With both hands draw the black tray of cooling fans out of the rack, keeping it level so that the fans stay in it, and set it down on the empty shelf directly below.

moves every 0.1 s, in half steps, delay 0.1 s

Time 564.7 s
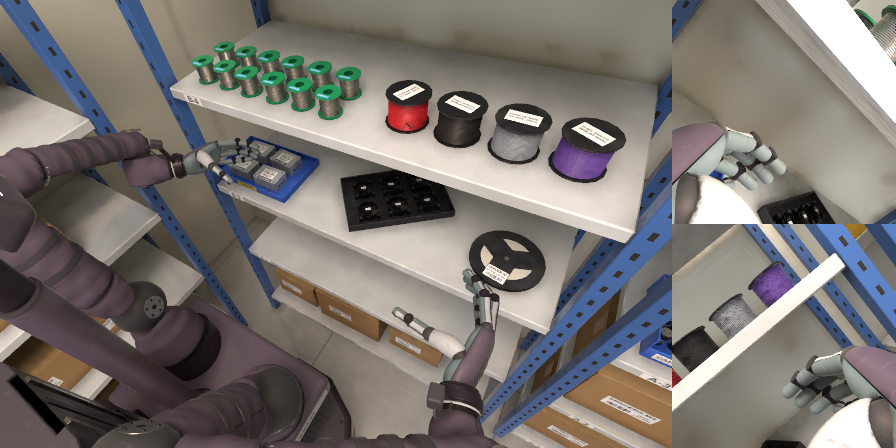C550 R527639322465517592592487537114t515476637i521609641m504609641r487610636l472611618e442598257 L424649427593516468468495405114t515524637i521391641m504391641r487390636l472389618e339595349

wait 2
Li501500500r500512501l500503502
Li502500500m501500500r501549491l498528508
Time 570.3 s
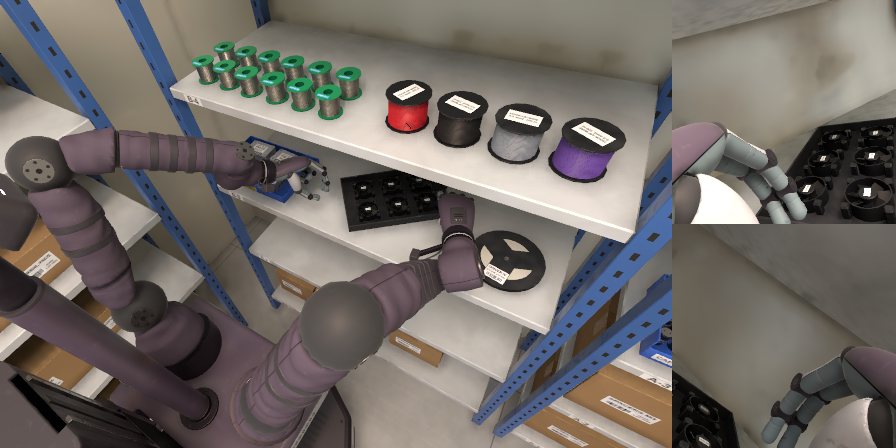C550 R551677401514573567500432573016t515526640i524557641m506557640r491532570l478532563e491599293 L471679427549587499434537435016t515473640i524442641m506443640r491468570l478468563e358595372

R508514516493462472500 L526508499523508512500
R510516517495462474500 L523510499522508514500
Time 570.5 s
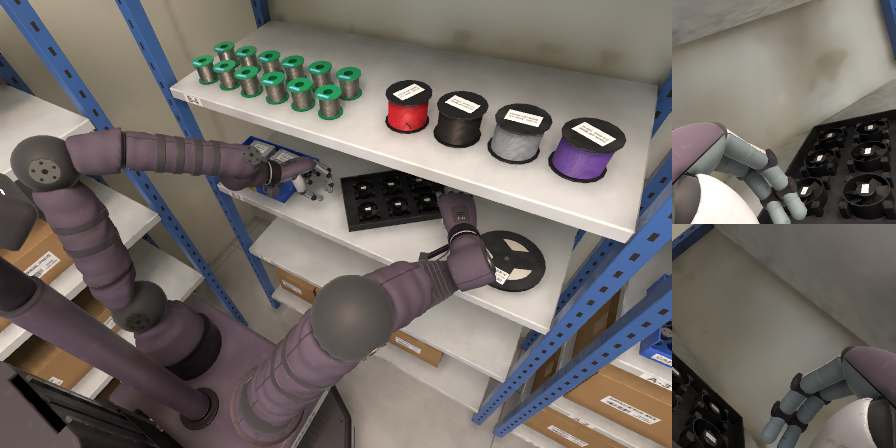C550 R552679403513573567483435574016t515526640i524557641m506557640r491532570l478532563e495602298 L474680427545589505429539441016t515473640i524442641m506443640r491468570l478468563e364594371

R510514517495460474500 L521510498522508514500
R513514517493460475500 L523510499521508515500
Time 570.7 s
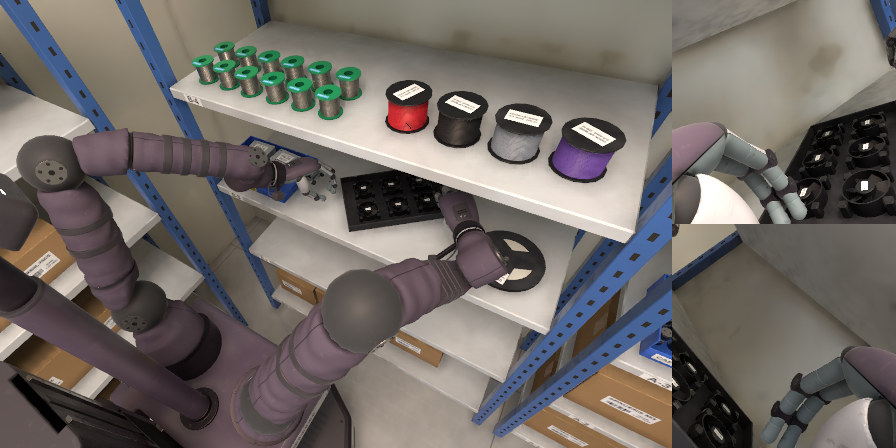C550 R553680405511573567470438572016t515526640i524557641m506557640r491532570l478532563e498604301 L475682427542590510426540445016t515473640i524442641m506443640r491468570l478468563e368593369

R511512518493460475500 L522508501521506515500
R512512521493460475500 L522508501521506515500
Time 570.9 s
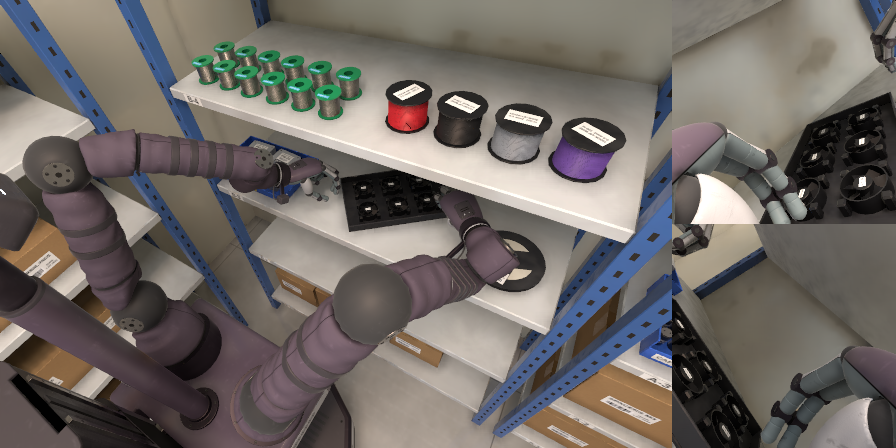C550 R554682406508574567457443569016t515526640i524557641m506557640r491532570l478532563e502606304 L477683428538592514423539449016t515473640i524442641m506443640r491468570l478468563e372593367

R512510521493460475500 L522508501521506515500
R512510524493460475500 L520508503520506517500
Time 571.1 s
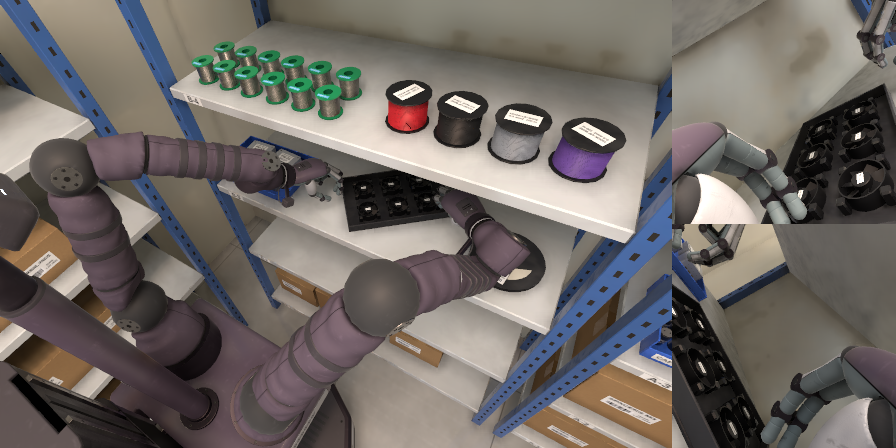C550 R555683408506575566444447564016t515526640i524557641m506557640r491532570l478532563e505609308 L479683428534592519421539453016t515473640i524442641m506443640r491468570l478468563e377592364

R514508525492460477500 L519508501520506520500
R515508526492460477500 L520506503520506520500
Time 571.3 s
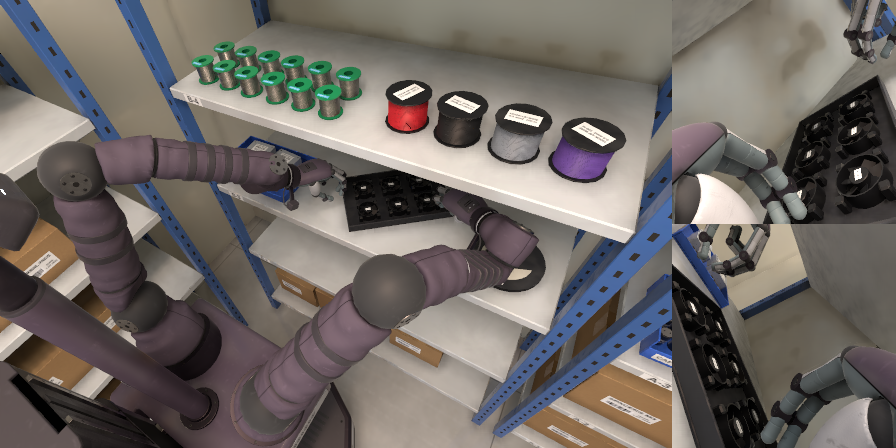C550 R556684410504576565436452560016t515526640i524557641m506557640r491532570l478532563e506610310 L480684429530593523419537456016t515473640i524442641m506443640r491468570l478468563e380592363

R516508529492460477500 L520506503519504519500
R515508531493458480500 L519506504517504520500
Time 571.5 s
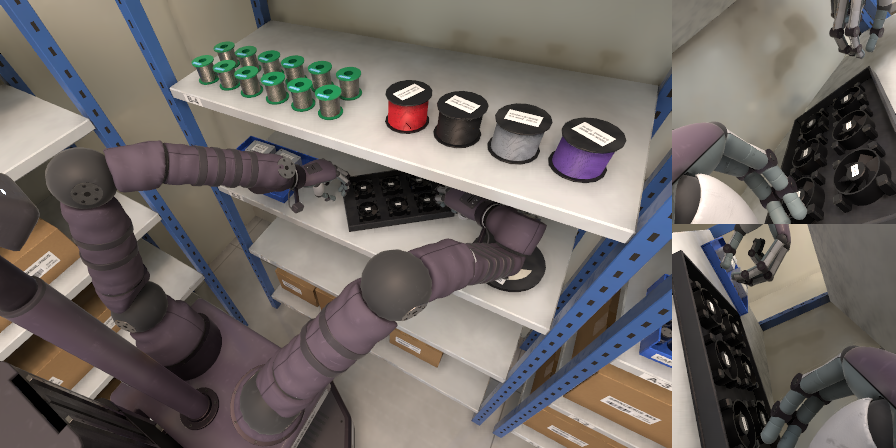C550 R558685412501577563424459551016t515526640i524557641m506557640r491532570l478532563e510616316 L482685429524593529415534460016t515473640i524442641m506443640r491468570l478468563e389593356

R516508532493458480500 L519506504517504520500
R516506532493462482500 L516506505516504519500
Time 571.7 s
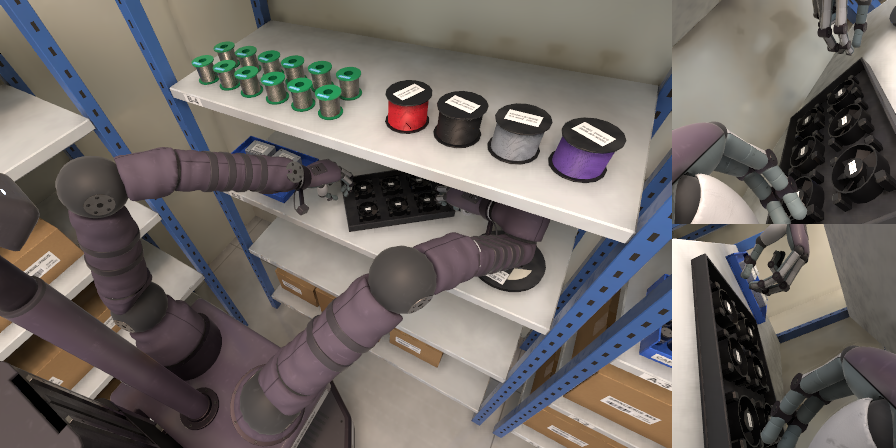C550 R559686415498579561416465541016t515526640i524557641m506557640r491532570l478532563e513622321 L484686430519593533413531463016t515473640i524442641m506443640r491468570l478468563e395594350

R515504531493466485500 L515506503513502517500
R510502527494470488500 L510504503511502516500
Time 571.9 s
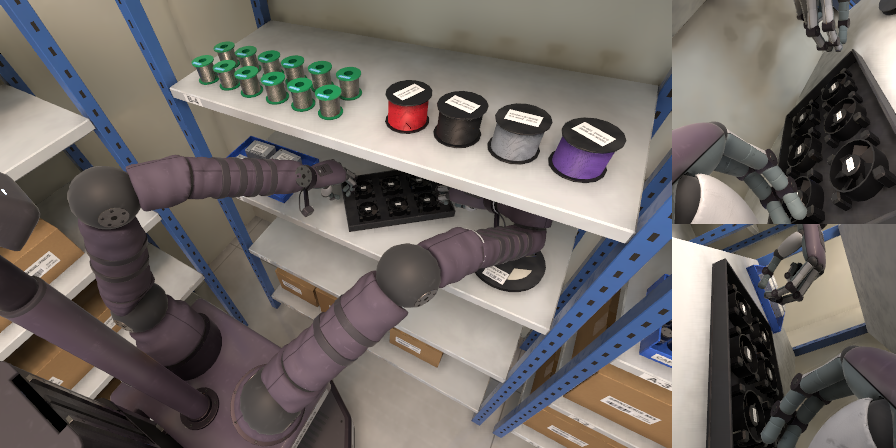C550 R561686418495580559410470533016t515526640i524557641m506557640r491532570l478532563e516627326 L485687431514592537411528465016t515473640i524442641m506443640r491468570l478468563e400596346

R507502520494476491500 L509502502508500513500
R505502514498484493500 L506502502506500509500
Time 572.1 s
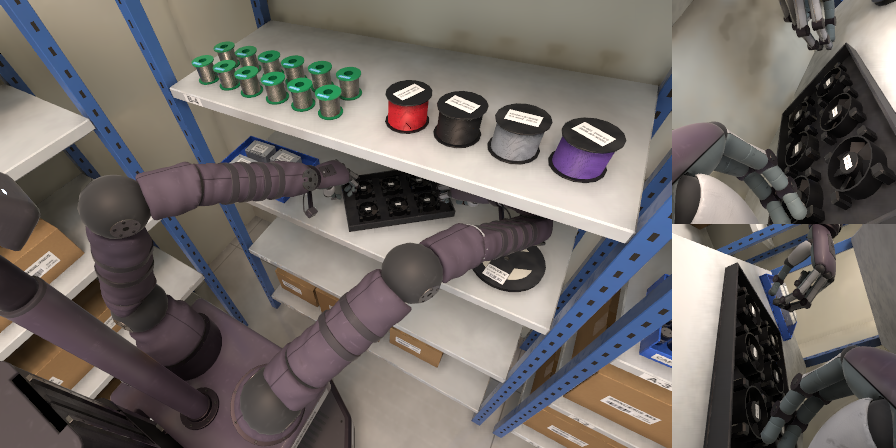C550 R561687420493582557407473526016t515526640i524557641m506557640r491532570l478532563e518633330 L486687431510592539409525466016t515473640i524442641m506443640r491468570l478468563e405597343

R503500510498490496500 L503500502504500505500
R499498504500494497500
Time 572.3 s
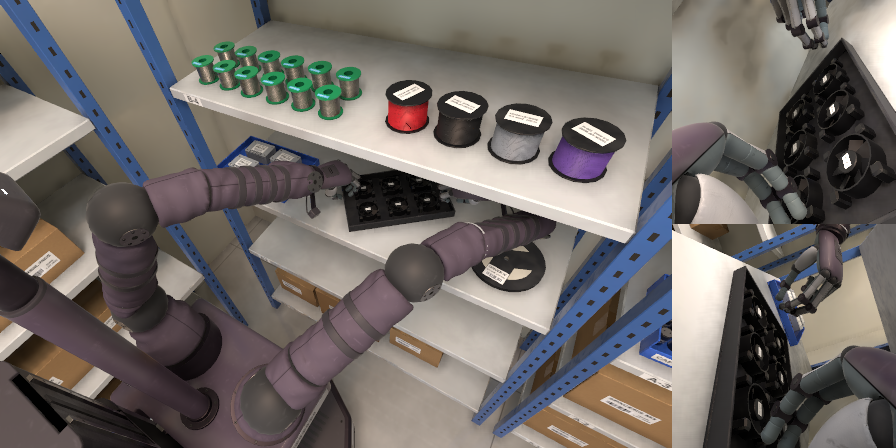C550 R562687421492582557406475523016t515526640i524557641m506557640r491532570l478532563e519636332 L487687431508591540409523466016t515473640i524442641m506443640r491468570l478468563e407598341

hold
hold
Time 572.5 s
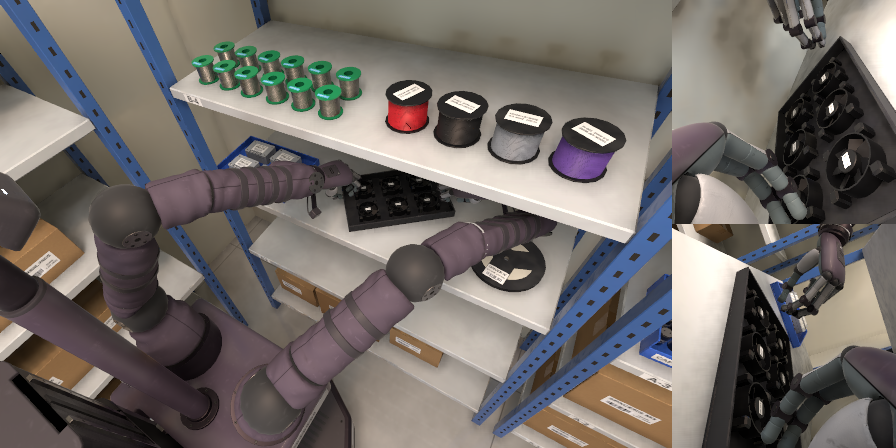C550 R562687421491582556405475521016t515526640i524557641m506557640r491532570l478532563e519637333 L487687431508591540409523466016t515473640i524442641m506443640r491468570l478468563e407599341

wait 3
R497496500 L494498498
R496494499
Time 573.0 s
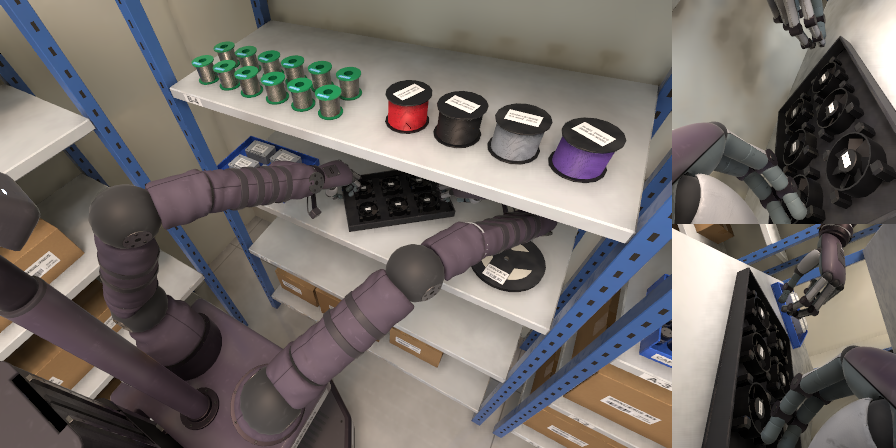C550 R562687421491582556405475521016t515526640i524557641m506557640r491532570l478532563e519637333 L487687431508591540409523466016t515473640i524442641m506443640r491468570l478468563e407599341

hold
hold
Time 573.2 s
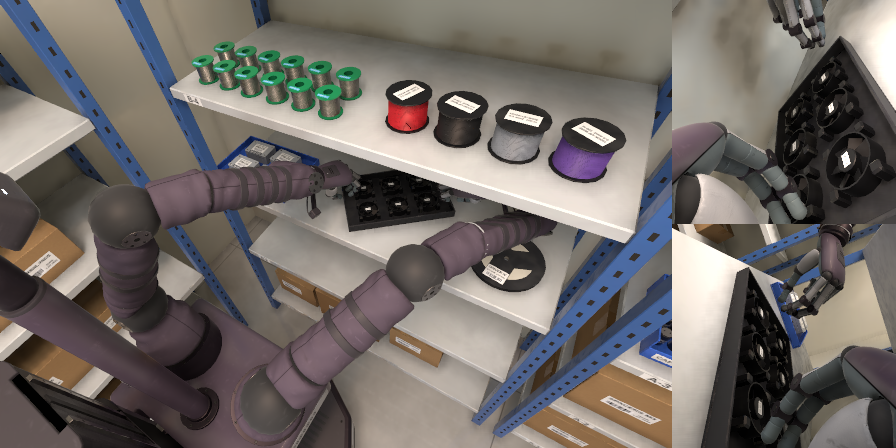C550 R562687421491582556405475521016t515526640i524557641m506557640r491532570l478532563e519637332 L486687431508591540409523466016t515473640i524442641m506443640r491468570l478468563e407598341

hold
R495498514 L495498514
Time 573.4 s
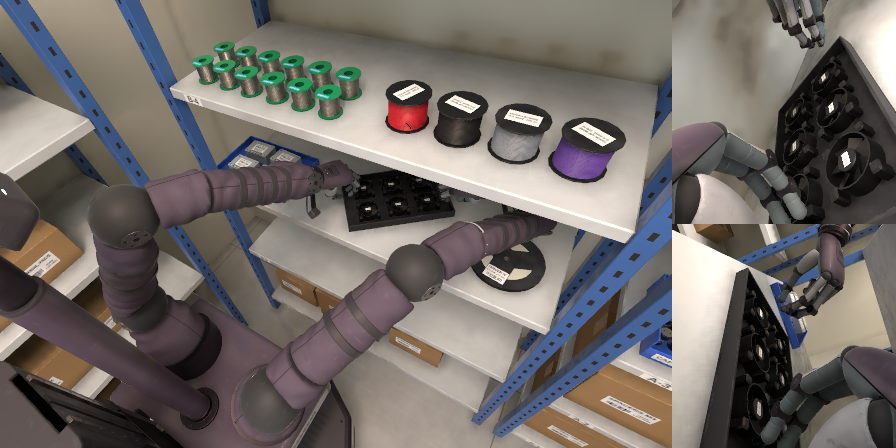C550 R562687421491582556405475521016t515526640i524557641m506557640r491532570l478532563e519637332 L486687431508591540409523466016t515473640i524442641m506443640r491468570l478468563e407598341

R491500528 L493498527
R490508547 L490506544
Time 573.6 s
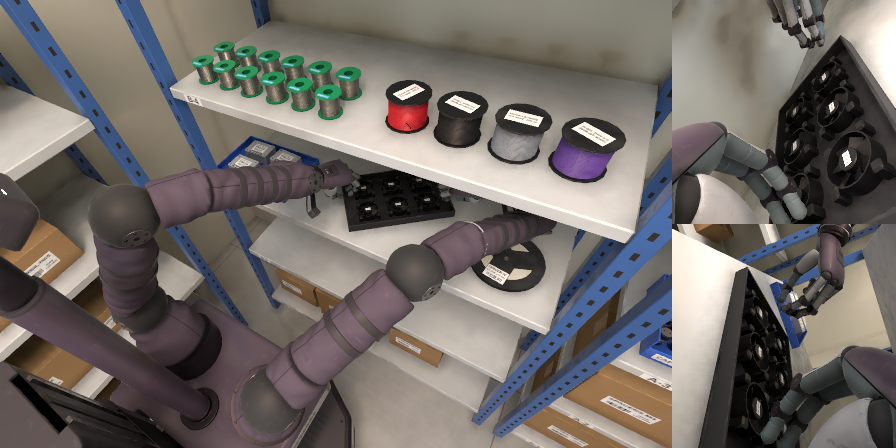C550 R562687423492582557405476521016t515526640i524557641m506557640r491532570l478532563e519638334 L486687433508591540409523466016t515473640i524442641m506443640r491468570l478468563e407598342

R488518553 L489516549
R491528543 L489528542500498500500
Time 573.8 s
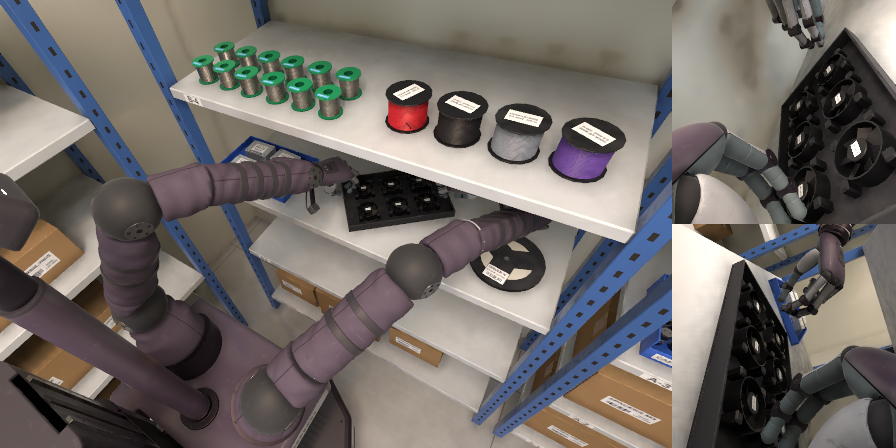C550 R561688427491582556405475521016t515526640i524557641m506557640r491532570l478532563e520642337 L485688437508591540409523466016t515473640i524442641m506443640r491468570l478468563e407598347

R493534527 L492534524
R496534509 L496534509
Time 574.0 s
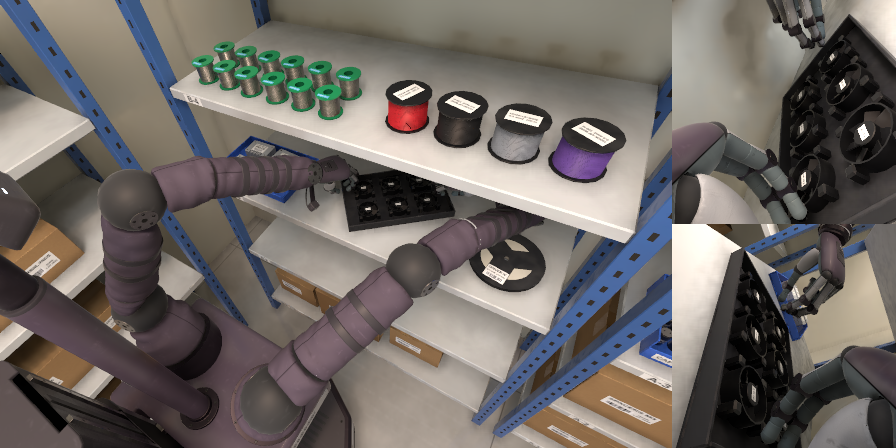C550 R561690430491582556405475522016t515526640i524557641m506557640r491532570l478532563e520644338 L485691440507591540409523465016t515473640i524442641m506443640r491468570l478468563e407599349

R496530502 L497530500
R496524499 L497524500
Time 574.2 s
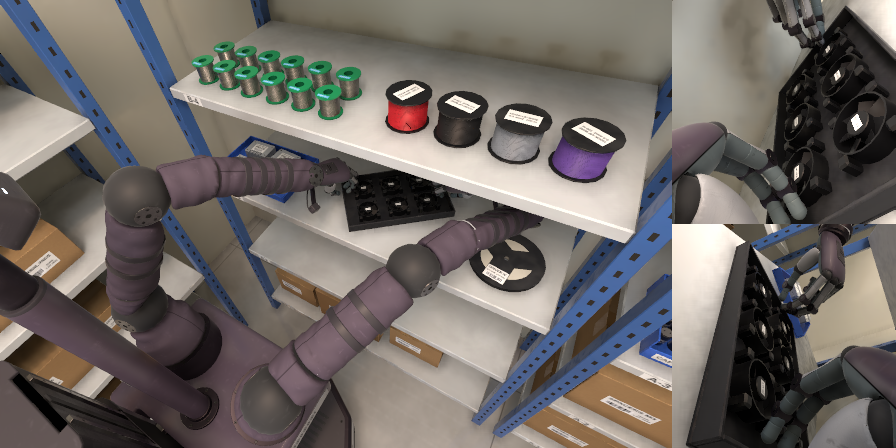C550 R560694431491582556405475521016t515526640i524557641m506557640r491532570l478532563e520646339 L485694441507591540409523465016t515473640i524442641m506443640r491468570l478468563e408599353

R496518499 L497518500
L498510499
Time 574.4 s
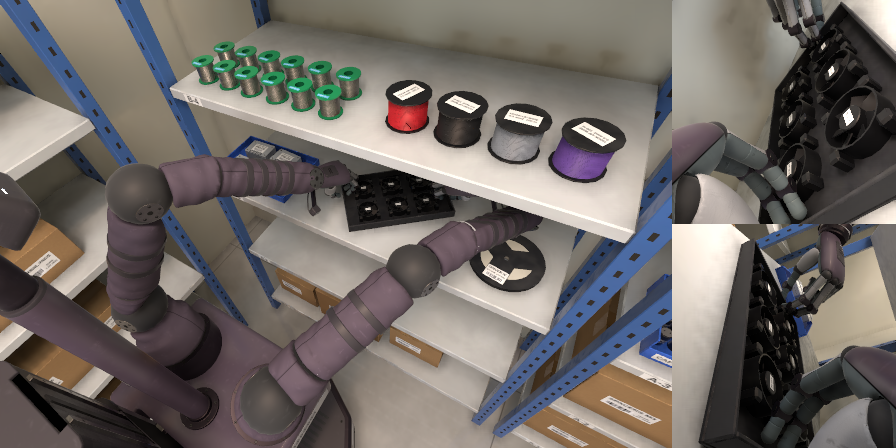C550 R560696431491582557405475521016t515526640i524557641m506557640r491532570l478532563e520646339 L485696441507591540409523465016t515473640i524442641m506443640r491468570l478468563e408599354

hold
L498500499
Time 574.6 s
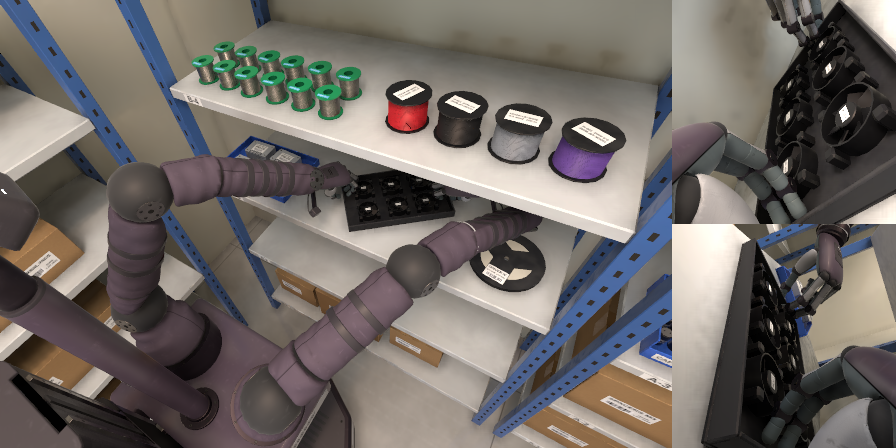C550 R560696431491582557406475521016t515526640i523557640m506557640r491532570l478532563e520646339 L485697440507591540409523465016t515473640i524443641m506443640r491468570l478468563e408599355

Rt500507500i500496500m500495500 Lt500494500i500505500m500505500
hold
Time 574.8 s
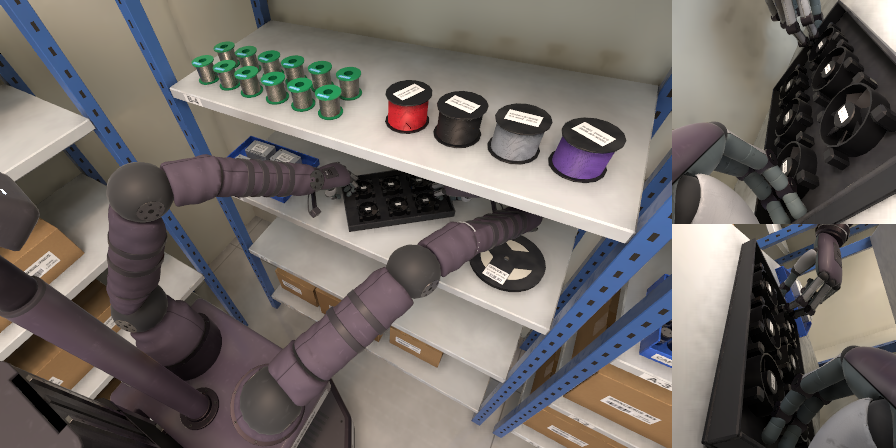C550 R560696431491582557406475521014t515527640i523557641m506556641r491532570l478532563e520647339 L485697440507591540409523465013t515472640i524444641m506444641r491468570l478468563e408599355

Rt500506500i500495500m500495500 Lt500495500i500505500m500505500
Rt500500499i500496500m500495500 Lt500495500i500505500m500499500
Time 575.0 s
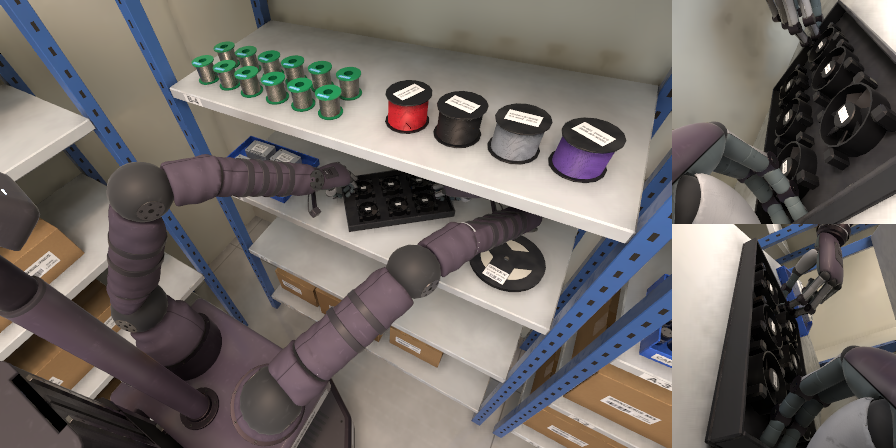C550 R560696431491582557406475521008t515531640i523554641m506553641r491532570l478532563e520647339 L485697441507591540409523465006t515468640i524447641m506446641r491468570l478468563e408600355

Ri500495500m500500499 Lt500496500i500505500
Ri500494499m500501499 Lt500498500i500506500m500499499
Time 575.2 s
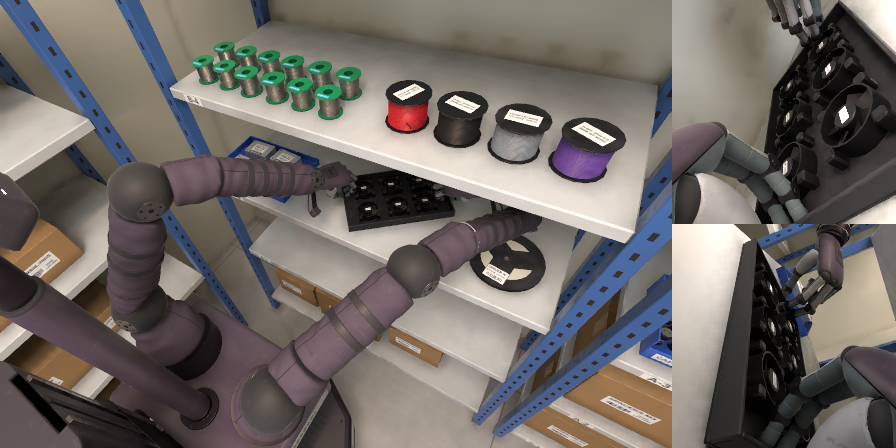C550 R560696431491582557406475521008t515529640i524552641m506552641r491532570l478532563e520646339 L485697441507591540409523465004t515466640i524450641m506445641r491468570l478468563e408599355

Rt500501500i500494500 Lt500496499i499502499m500504499
Ri500496499 Lt501489496i498504497m500508497r500499497l500499498
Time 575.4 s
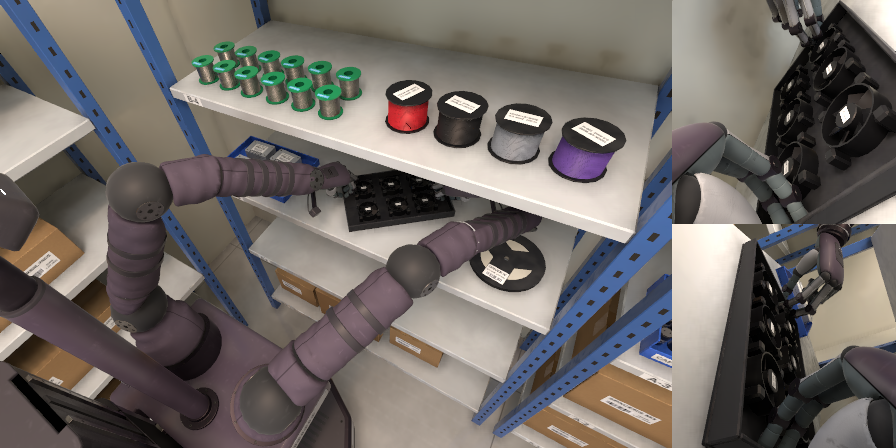C550 R560696431491582557406475521008t515529640i524550641m506553640r491532570l478532563e520646339 L485696441508591540409523465003t515466640i524451641m506445641r491468570l478468563e408599355

Rt501508498i499497498m500497499r500500499l500500499 Lt502482493i497507496m499510496r500500496l500500497
Rt501515495i498494496m500493497r500500496l500500497 Lt502487496i499505498m499507497r500500496l500500497
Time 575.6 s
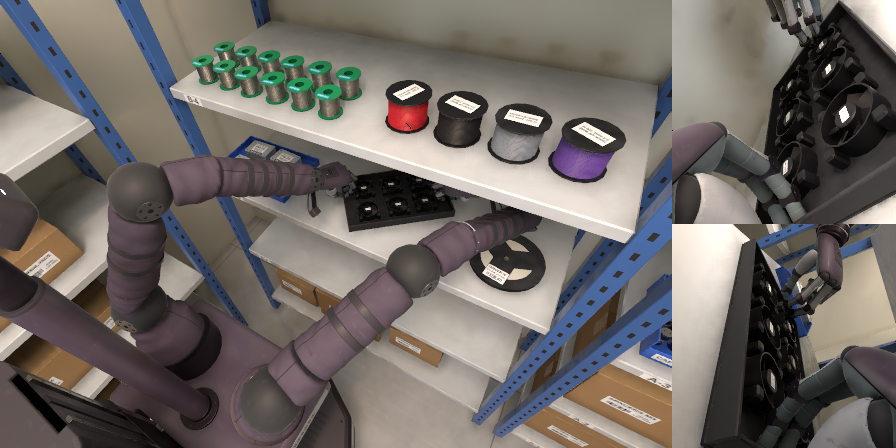C550 R560696431491582557406475521007t515529640i524549641m506553640r491532570l478532563e520646339 L485697441507591540409523465000t515464639i523451640m507446641r491467568l478468561e408599355

Rt502520494i498492496m499491496 Lt502489496i499505498r500500496l500499497
Rr500500496l500500497 Lt502487495m500508496r500499496l500499497
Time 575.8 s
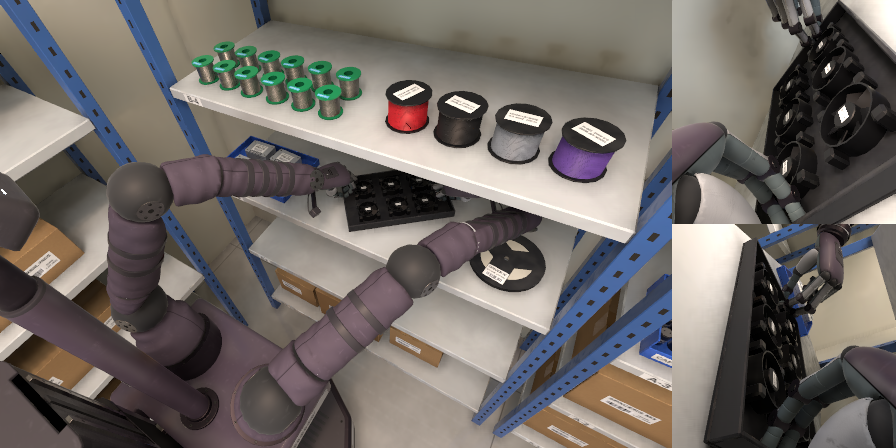C550 R560696431491582557406475521001t514532639i523546639m507552640r491532567l478532561e520647339 L485697441507591540409523465000t514464639i523452640m506446641r491468566l478468559e408600355

R496500499i499496499m499490496r500501496l500501497 L498496499t502485494i498506497m500509495r500499497l500499497
R496494499m500490495l500501497 L498492499t503483494i498507497m500510495r500499497l500499497
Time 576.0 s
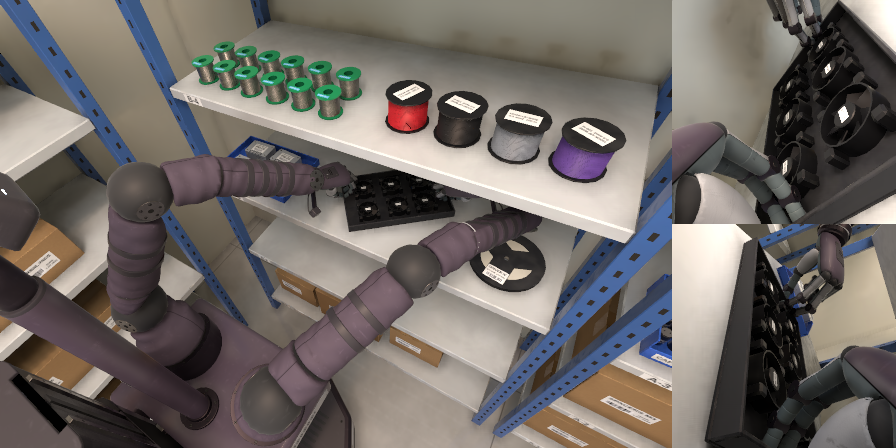C550 R560696431491582557405475521000t514533639i523545638m506552640r491533564l478532558e520646339 L485697441507591540409523465000t514464639i523452640m506447640r491467563l478467557e408599355

R496488499r500501497l500501497 L498486499t502489496i499504498m499507497r500499497l500499497
R497484500r500501497l500501497 L498480499t502487496i499505498m499508497r500499497l500499497
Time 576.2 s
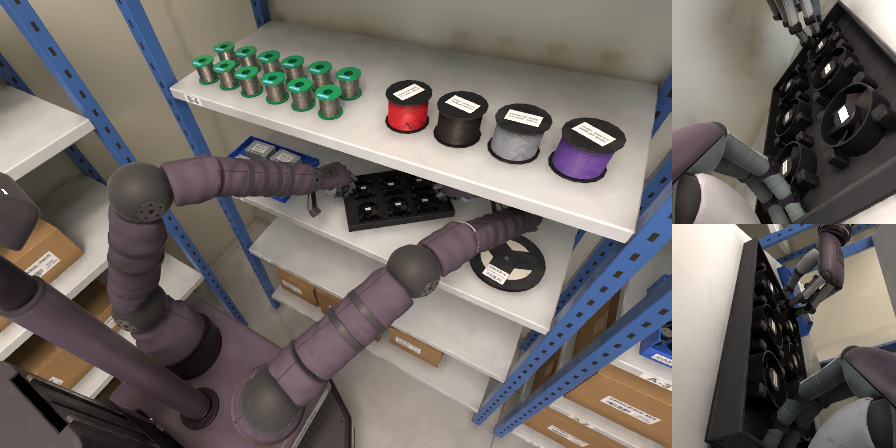C550 R560696431491582556405475521000t514533639i522546639m507552640r491533562l478533556e520646339 L485696441507591540409522465000t514464639i523452640m507447640r491466561l478466555e408599354

R496480499 L497478498t502485495i499506497m499509496r500499497
R496482499r500501497l500501497 L496482499t503482494i499507497m500510495r500499498l499499498
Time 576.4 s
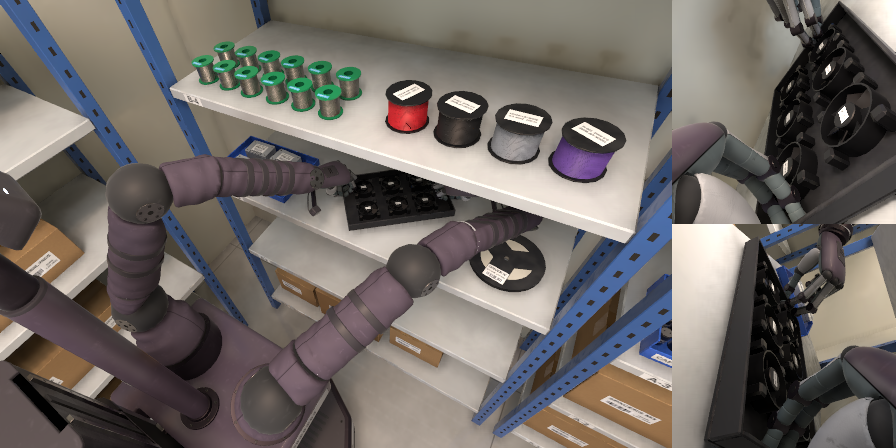C550 R560695431491582556405475521000t514533639i522546639m507552640r491534561l478533555e520646339 L485695440507591540409522465000t514465639i523452640m506447640r491465559l478466553e408599354

Lr500498498l499499499
hold
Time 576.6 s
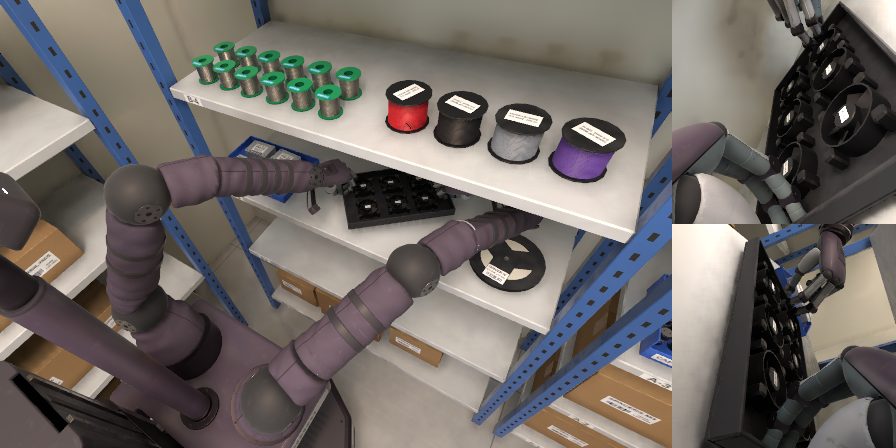C550 R560694431491582556405476521000t514533639i522546639m507552640r491535559l478534553e520646339 L485694441507591540409523465000t515464639i524452640m507447640r491464558l477465552e407599353

Rr500502499l499502499 Lm499510495
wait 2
R492490484500502500500 L493496490501502498500
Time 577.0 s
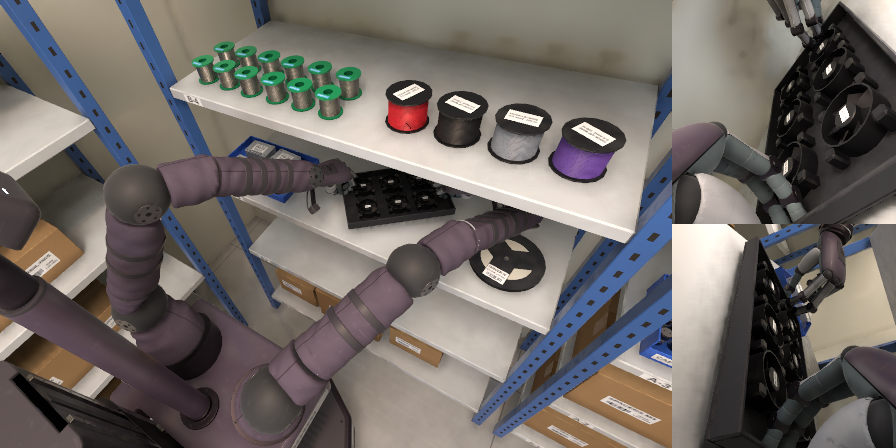C550 R560694431491582556405475521000t514533639i522546639m507552640r491536558l477536552e520646339 L485694441507591540409523465000t515464639i524452640m507447640r491463557l477465552e407599353

R485486467501504498500 L487494481501506498500
R474482441500510497500m499489494 L478490466501510498500
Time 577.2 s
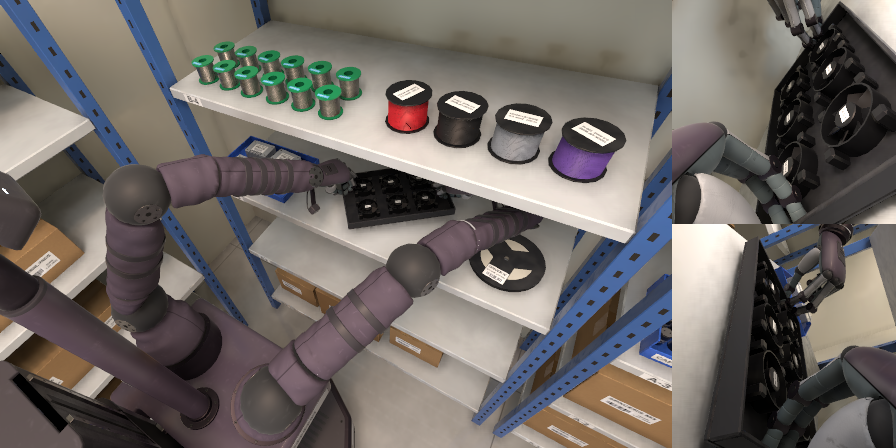C550 R560694431491582556405475521000t514533639i522546639m507552640r491537558l477536552e520645339 L485694440507591540409523465000t515464639i524452640m507447640r491463557l477465552e407599353

R465484420500514497500 L472488457500512497500
R459486398500518500500 L469486445498516499500
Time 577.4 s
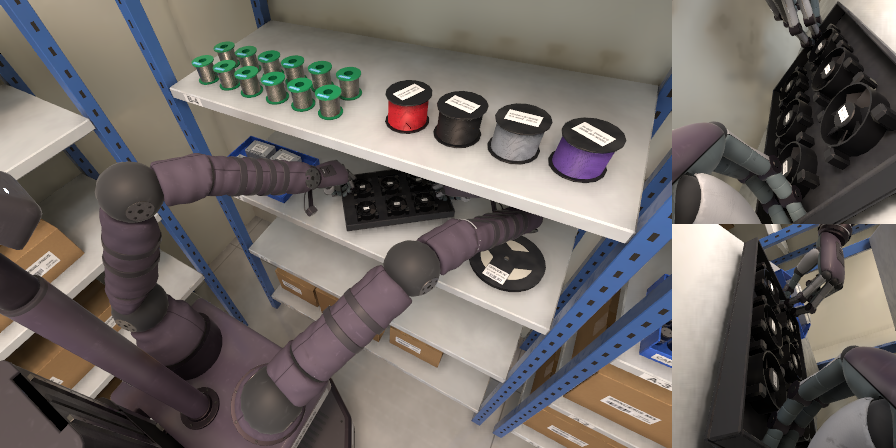C550 R558692425494582557406476524000t514533639i522546639m507552640r491537558l477536552e516631332 L483693437509591540408523469000t515464639i524452640m507447640r491463557l477465552e401596353

R454486384500520500500 L468486439500520500500
R454488374499522502500i500497499m498489494 L470486433500522500500
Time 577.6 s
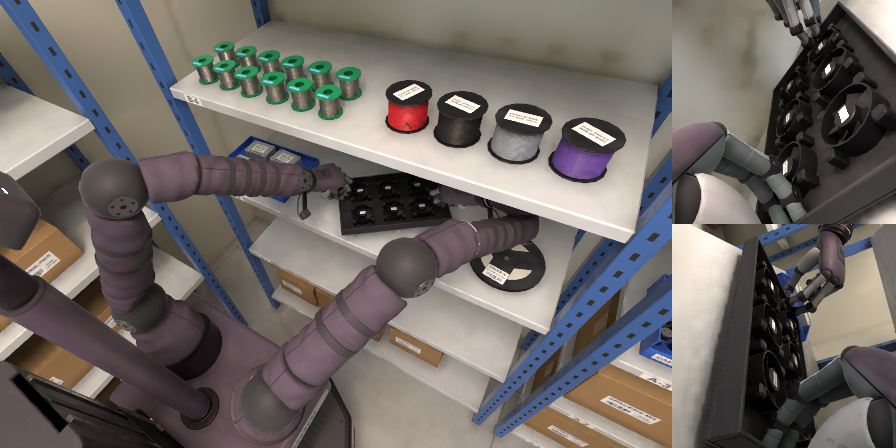C550 R555691417497582557407476529000t514534639i522546639m507552640r491537558l477536552e512621323 L480692432512591540407523473000t515464639i524452640m507447640r491463557l477465552e394594354

R453488371499522502500 L473488433500524500500
R454490370499524502500 L477490433498524499500
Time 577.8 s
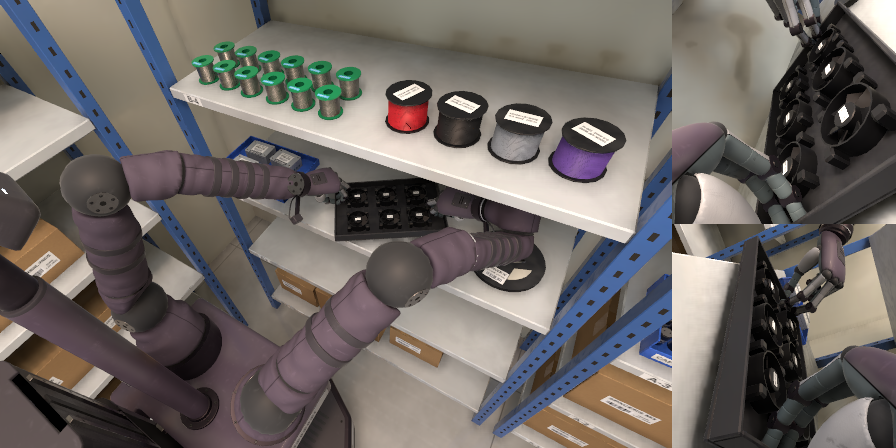C550 R552691406501582557410476536000t514533639i523546639m506552640r491537558l477536552e507613314 L478691427514591539405523480000t515464639i524452640m507447640r491463557l477465552e388592355

R456490371499524502500 L481490434498524499500
R459490370499524502500 L485490432500524500500
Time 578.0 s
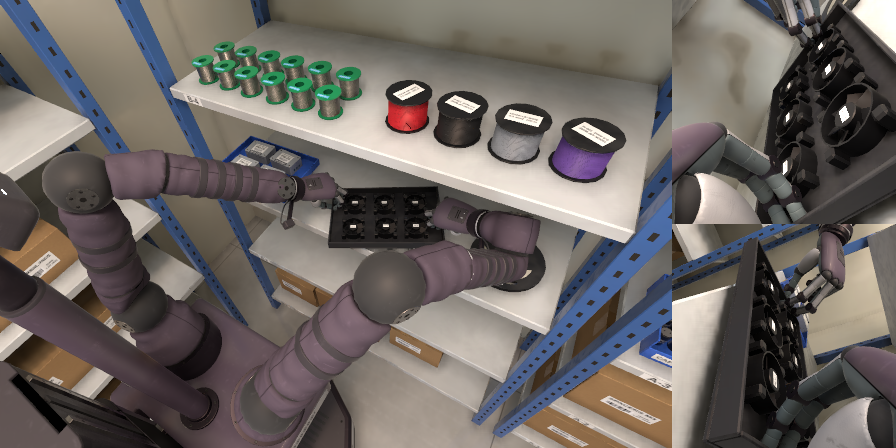C550 R548690395505582557412476542000t514533639i523545639m506552640r491537558l477536552e502607304 L477691421517591538404524487000t515464639i524452640m507447640r491463557l477465552e382591356

R458490372500524500500 L488490432500524500500
R459490370498524499500 L489490430500524500500
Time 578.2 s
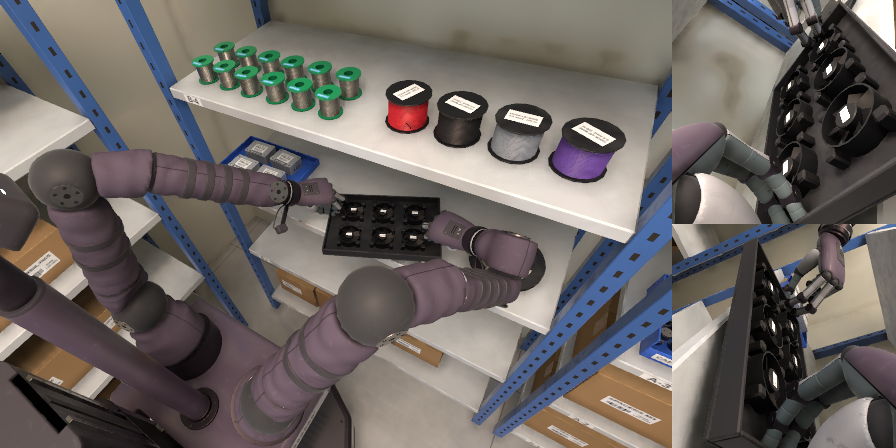C550 R546689386508582557415476546000t514533639i523545639m506552640r491537558l477536552e499604300 L476690417519591537403524492000t515464639i524452640m507447640r491463557l477465552e379591356

R458492372497524500500 L489490427498524499500
R458492372499522502500 L489492425498522499500
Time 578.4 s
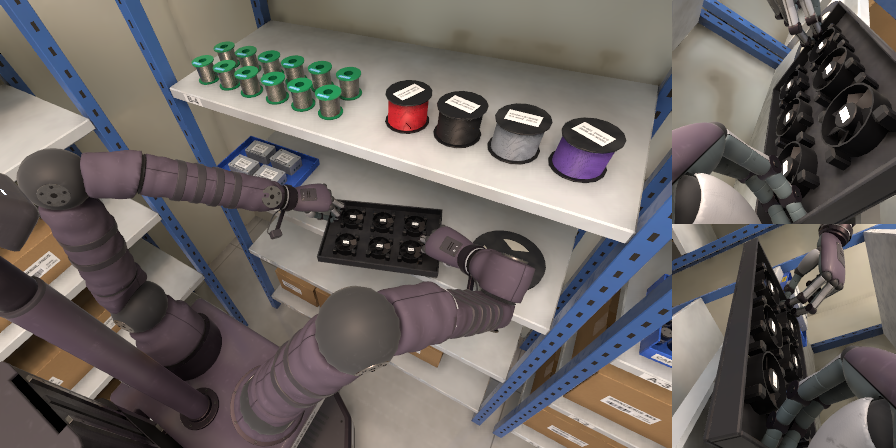C550 R542689373514582556419477554000t514533639i523545639m506552640r491537558l477536552e490599286 L475689409522591535403523501000t515464639i524452640m507447640r491463557l477465552e373591357

R456492374499522502500 L488494419498522499500i498506497m499511494
R455492372500520500500t503517494i499499499 L486494415500518500500
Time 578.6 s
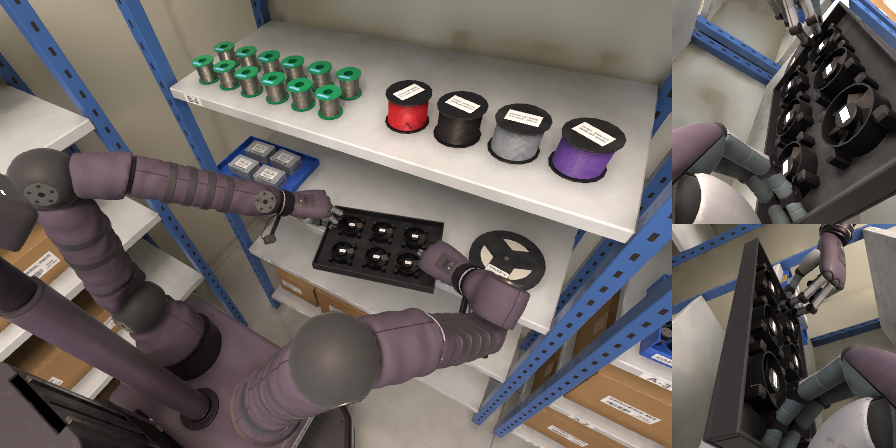C550 R539688362517582555423476559000t514533639i523545639m506552640r491537558l477536552e484597277 L475689403525591533403524507000t515464639i524452640m507447640r491463557l477465552e369591357

R452494376500516500500 L481494411500516500500
R453500381499514502500 L474500407500512500500
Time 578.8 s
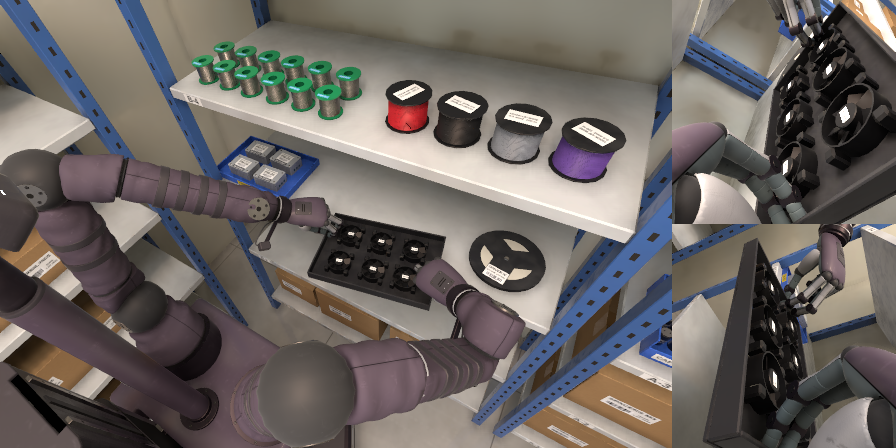C550 R536688351520582554427477564000t514533639i523546639m506552640r491537558l477536552e476597269 L474689395526591532404524513000t514464639i524452640m506447640r491463557l477465552e366590355

R453506388499510502500 L470506409498510499500
R455516402 L467518416
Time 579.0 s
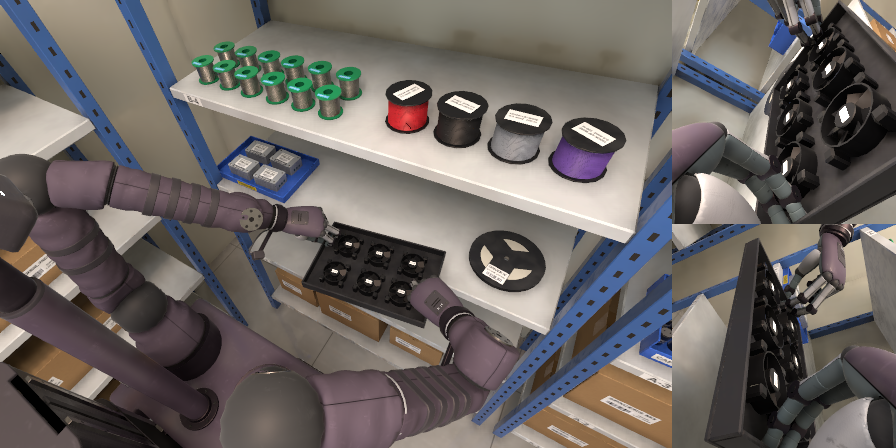C550 R532688340522582553429476566000t514533639i522546639m506552640r491537558l477536552e469597264 L472689387528591531404524516000t514464639i524452640m506447640r491463557l477465552e362590352

R459526418499504502500 L469528427500504500500
R470534443 L475534447e493500502
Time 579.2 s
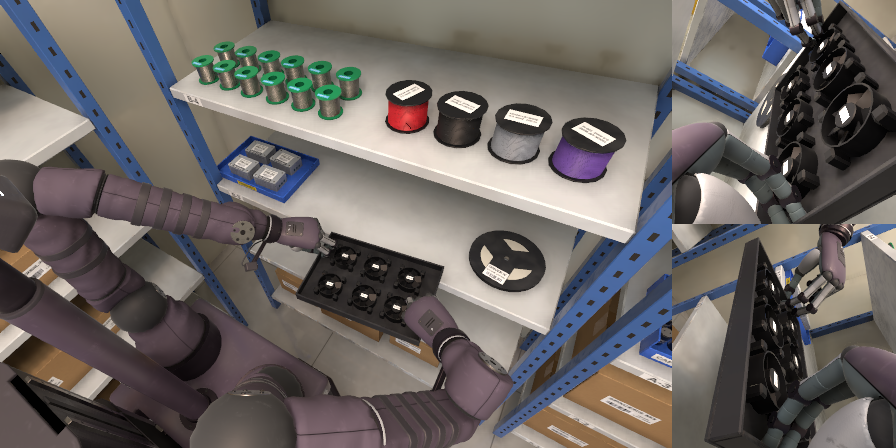C550 R528690332523582553430476568000t514533639i522546639m506552640r491537558l477536552e465597262 L469691380529591530405524518000t514464639i524452640m506447640r491463557l477465552e360590350

R480536466 L484536468499502502500e505502521
R491526486 L492524487e508502523
